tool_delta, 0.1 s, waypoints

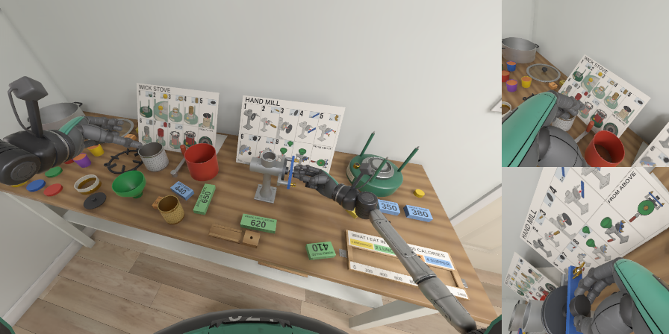R 159 491 449, -97 -1 25, 23 40 89, 18, tips 12 29 124, 26 63 125, 6 62 125, -10 43 56, -22 42 51. L -303 282 386, 58 57 58, 71 1 -71, 96, tips 15 12 123, 21 -106 124, 4 -106 125, -13 -107 122, -28 -104 102. Base. Head 0 46. Camera 649, 0 72 70, 100 0 0

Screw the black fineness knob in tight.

R502501500500500510485t512536484i495482493m500482492r500500500l501500501 L500500500m500500500 B500500500 E499499
